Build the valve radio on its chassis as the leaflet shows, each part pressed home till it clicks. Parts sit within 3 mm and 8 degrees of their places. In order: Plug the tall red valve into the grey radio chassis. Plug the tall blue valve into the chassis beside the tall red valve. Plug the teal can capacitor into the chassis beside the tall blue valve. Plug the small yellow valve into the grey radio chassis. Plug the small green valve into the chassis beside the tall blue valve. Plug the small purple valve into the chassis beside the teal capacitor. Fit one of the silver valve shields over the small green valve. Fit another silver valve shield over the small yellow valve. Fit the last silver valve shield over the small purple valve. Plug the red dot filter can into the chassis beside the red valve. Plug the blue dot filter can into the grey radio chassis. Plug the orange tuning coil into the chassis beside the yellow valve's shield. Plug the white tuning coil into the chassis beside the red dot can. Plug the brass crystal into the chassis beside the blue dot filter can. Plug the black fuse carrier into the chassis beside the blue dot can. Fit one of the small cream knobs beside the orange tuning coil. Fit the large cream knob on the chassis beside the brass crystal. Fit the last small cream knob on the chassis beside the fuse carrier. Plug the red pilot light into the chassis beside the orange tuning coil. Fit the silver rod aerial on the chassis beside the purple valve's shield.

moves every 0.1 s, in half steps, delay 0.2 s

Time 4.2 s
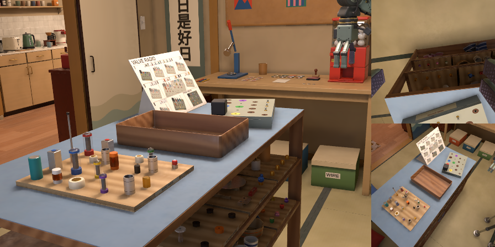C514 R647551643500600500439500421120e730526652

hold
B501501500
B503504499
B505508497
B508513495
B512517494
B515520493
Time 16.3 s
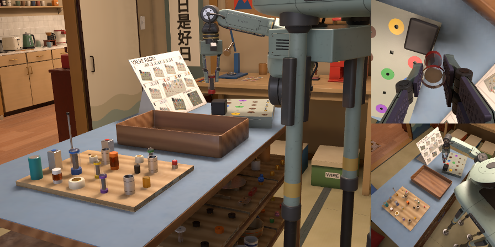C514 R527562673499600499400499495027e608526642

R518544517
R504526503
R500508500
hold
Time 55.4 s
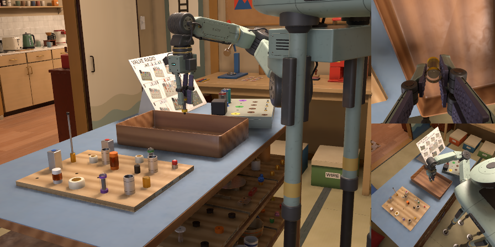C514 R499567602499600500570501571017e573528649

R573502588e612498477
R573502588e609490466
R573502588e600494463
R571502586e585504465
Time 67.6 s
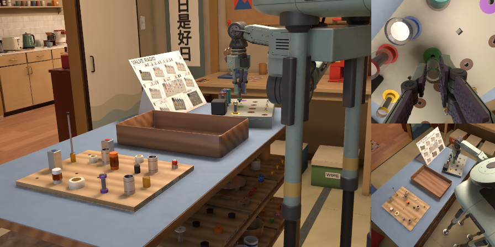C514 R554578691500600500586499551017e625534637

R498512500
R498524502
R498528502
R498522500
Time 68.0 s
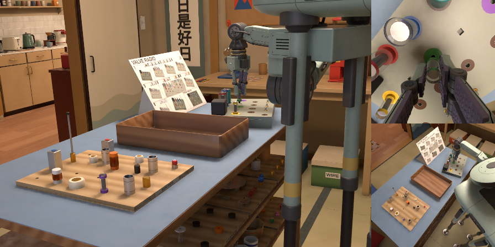C514 R554580691500600500586500551017e625535637

R500524498
R500524500
R500518500
hold
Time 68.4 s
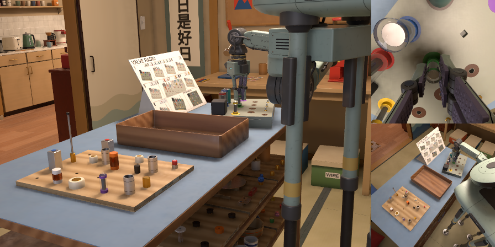C514 R554585691500600501586499551017e625537637

hold
R500506500
R500500500
R500498500
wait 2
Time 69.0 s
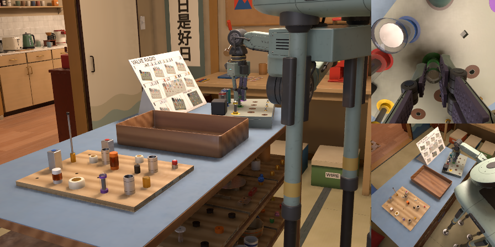C514 R554585691500600500586500551017e625537637

R500498500500502502515
hold
R500498500500500500500
R500500500
hold
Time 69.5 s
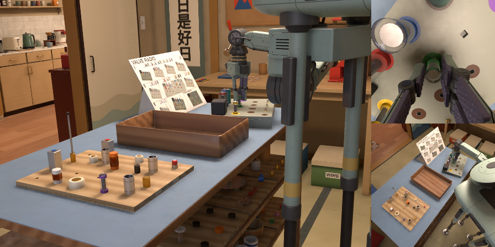C514 R554585691499600500586500551026e626537637

hold
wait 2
R500476500
R499450496
R490438483
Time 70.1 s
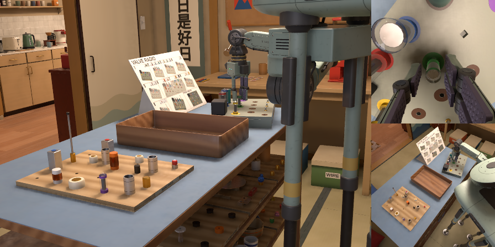C514 R554585691500600500586500551032e626537637

R479442463
R464454439
R453464417
R446476406
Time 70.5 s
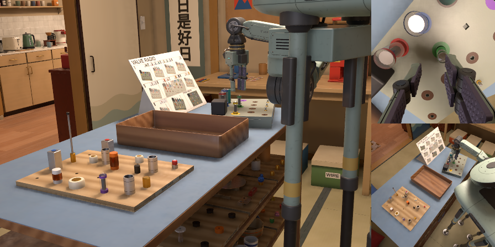C514 R551572685500600501586500551032e625531636

R446484406
R444488404e483488506
R444490406e479486507
R444494404
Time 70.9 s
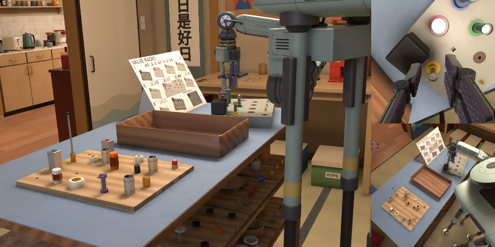C514 R540567666500600501586499551032e623526635

R444496404
R442498402
R442500404
R442502402e445480517
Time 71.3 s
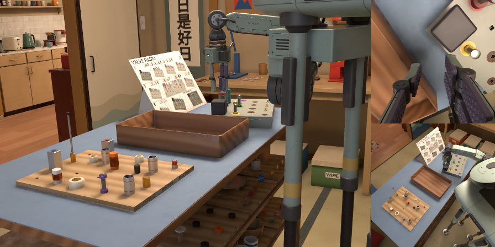C514 R528566645500600501586499551032e618521636

R442502402e434502530
R444502404e428502529
R442504404e415504529
R442502404e408504526
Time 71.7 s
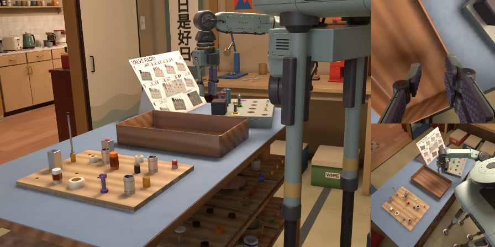C514 R516566625500600501586499551032e606517640

R444504404e398510523
R444506404e393506514
R444506404e395498504
R442506404e383506499
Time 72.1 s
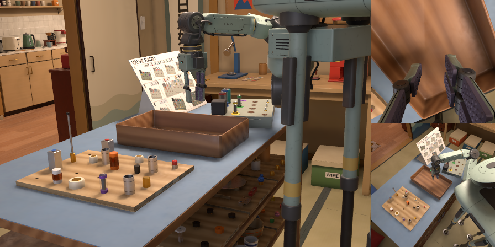C514 R504567604500600501586499551032e586518645

R442506404e380508490
R442506404e377518484
R444506404e385508473
R446506404e394498462
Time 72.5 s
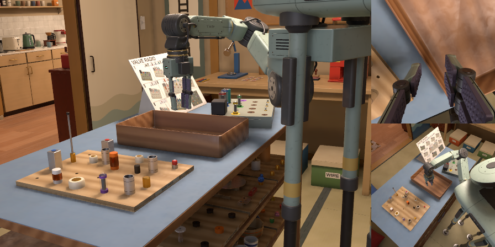C514 R492568583500600501586499551032e561518644

R444508404e391510455
R442508404e392516447
R442510404e403504439
R446508406e418492433
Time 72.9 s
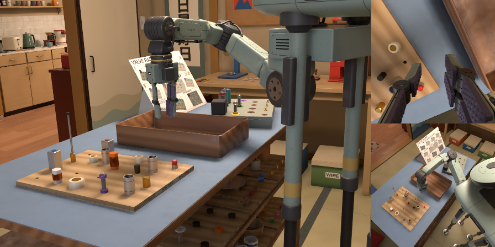C514 R480570563501600501586499551032e536519636

R446508406
R442510406
R442512404
R444512406
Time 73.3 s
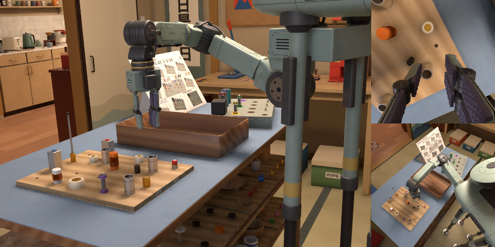C514 R469572542501600501586499551032e516519621

R444512406
R444514408
R444518408e452522409
R444524408
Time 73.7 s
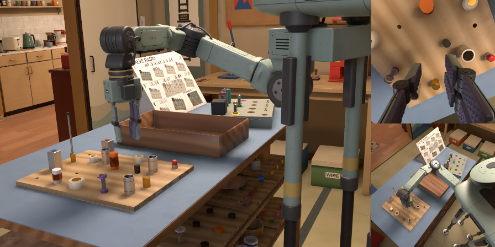C514 R457574522501600501586499551032e502519602

R447532414
R463536443
R480538471
R489524492
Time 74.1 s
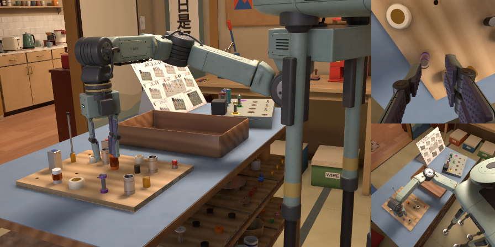C514 R446580503501600501586499551032e493524581

hold
hold
hold
hold
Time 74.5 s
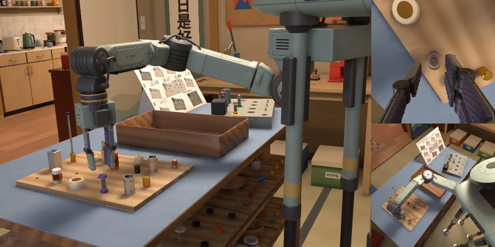C514 R444584500500600501586500551032e491527577

R502528500
R502554500500500500495
R500552500
R500532500
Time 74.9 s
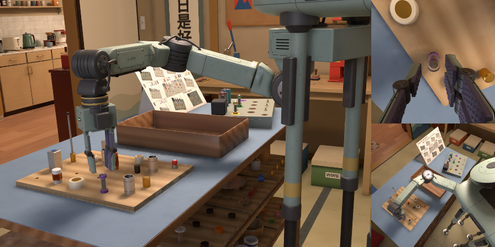C514 R445588500500600500586500551032e491528578

R502516498
hold
hold
R500498500498500500473
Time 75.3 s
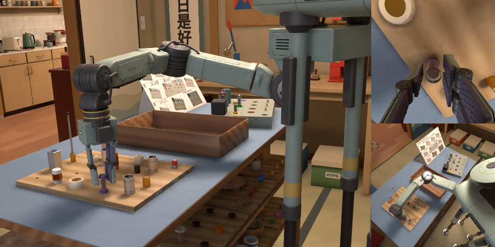C514 R445594500500600500586500551027e490532578

hold
R500500502500500500500
hold
hold
hold
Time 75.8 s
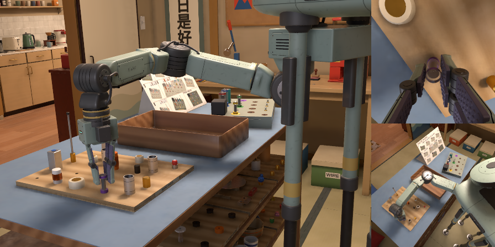C514 R445594501500600500586500551018e490532579

hold
hold
R500474500
R502450502
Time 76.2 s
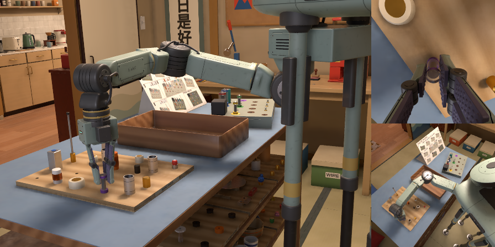C514 R445594501500600500586500551017e490532579

R512440520
R521452541
R533458567500502500500
R545466585
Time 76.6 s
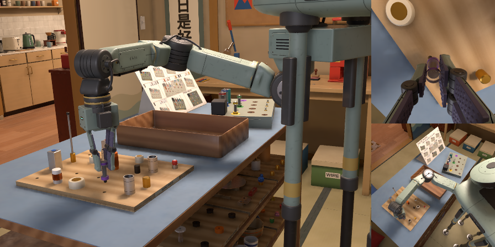C514 R446585503500600500586500551017e492527580

R552470596500504498500
R552476596500504498500e546492593
R552478598500504498500e544518595
R552482596e547522589
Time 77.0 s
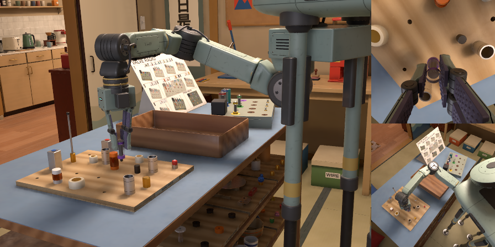C514 R456577521499600500587501549017e499521597

R551482600500504498500e559510587
R551484600502504498500e568502582
R553484600502504498500e575500576
R552486598e579504573
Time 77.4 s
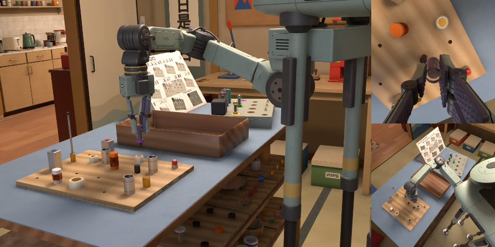C514 R466573542499600499588501547017e511524617

R552486598500504498500e584504568
R552486598e593498561
R553486600500504498500e600500556
R551488600500504498500
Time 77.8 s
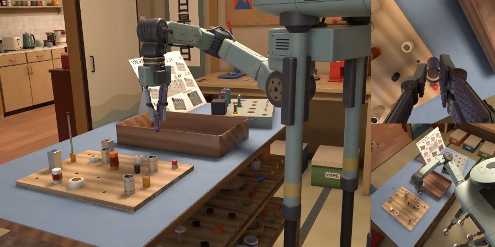C514 R478570563499600500589501545017e528524633

R550488597500504498500
R553488600
R552490596500504498500e601508528
R552490598e609494516
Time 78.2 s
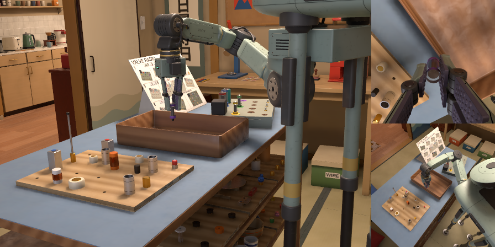C514 R489567584499600500591501542017e550526645

R551488600500504498500e614486507
R551488600e607494502
R552490598502504500500e604488492
R553490600502504500500e596496489
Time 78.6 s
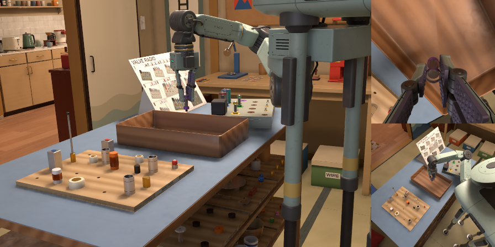C514 R500565605500600499592501540017e573526649

R552490596502504498500e587488481
R552492598500504498500e582486477
R552492598
R553492600502504500500
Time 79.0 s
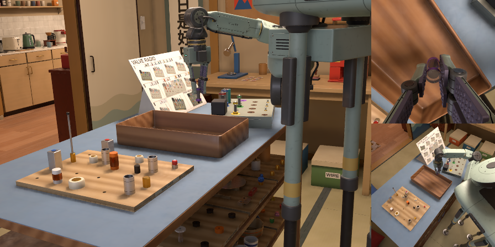C514 R511563625500600500593500538017e594525647

R551494600502504500500e555492477
R550494597e546484476
R551494600502504498500
R552496598
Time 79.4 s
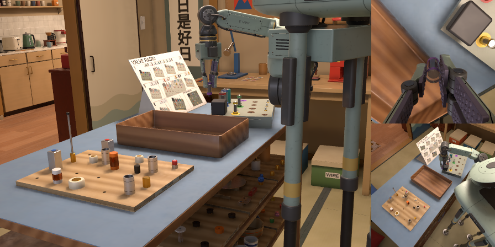C514 R522561647500600499593501536017e608525643

R554498598500504500500e524496487
R552498596502504500500e520482483
R552498598502504500500e511490489
R551502600502504500500
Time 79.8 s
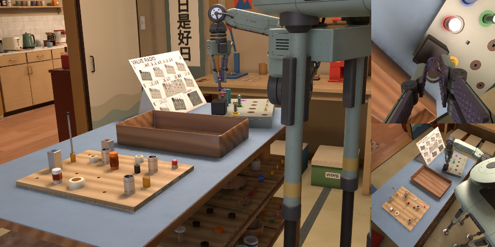C514 R533561667500600499594501533017e615525640

R551504600502504500500
R549506599502504498500
R550510597502504498500
R549514599
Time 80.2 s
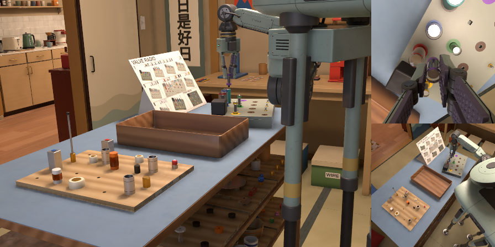C514 R544561688499600499595501531017e616525639

R548522595502502500500
R546528593502504500500
R541544586
R535558571
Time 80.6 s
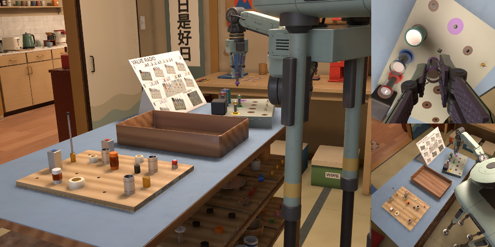C514 R556564709499600499596501528017e611527642

R522562547
R505554521
R497534504502500498500
hold
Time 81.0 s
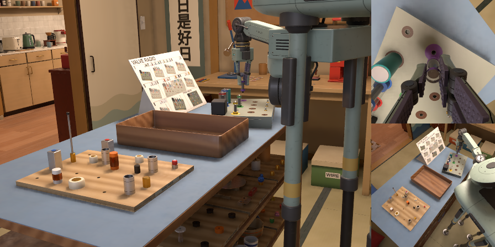C514 R562576722499600499596501527017e606533646

hold
hold
R498512502
R498524502
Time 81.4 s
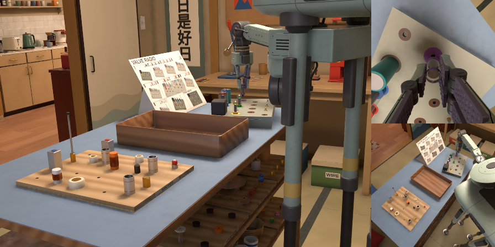C514 R562578722500600500596500527017e607535646

R500526502
R500522500
R500522500
R500524500
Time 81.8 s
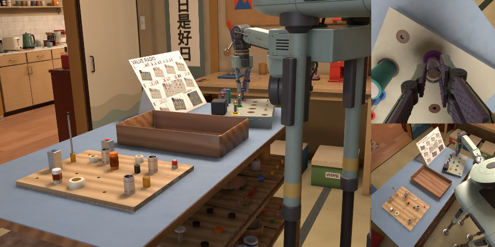C514 R562583723500600500596500527017e607537646

R500518500
hold
hold
R500504500
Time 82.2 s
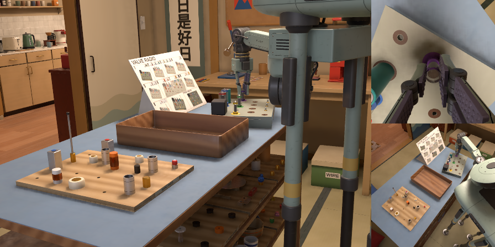C514 R562585722500600500596500527017e608538646

R500500500
R500498500
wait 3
R500498500500500500515
hold
hold
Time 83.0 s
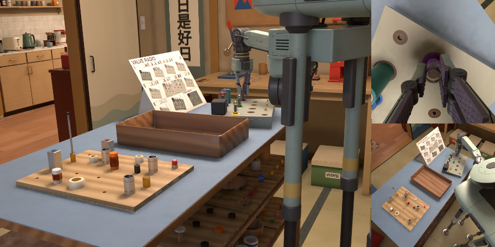C514 R562585722500600500596500527017e608538646

hold
hold
hold
R500476500
R498450498
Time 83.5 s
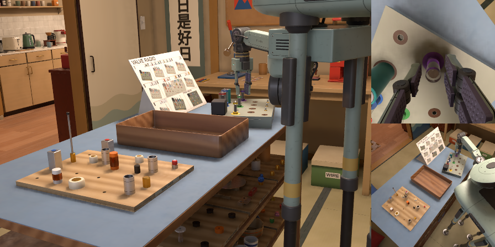C514 R562585722500600500596500527032e608538646

R486438482
R474446464500500500509
R457458442
R442468424
